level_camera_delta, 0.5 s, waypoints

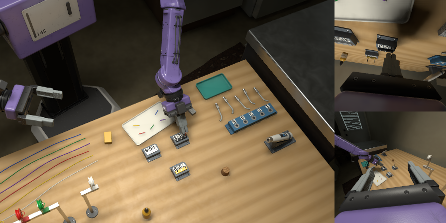R -286 895 542, 99 15 -8, -6 -12 -99, 94. L 119 1141 615, 31 74 -59, 89 0 46, 2. Camera 1199, 4 86 52, 100 -5 0

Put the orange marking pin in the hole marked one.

R500500500 L500505500500500500498
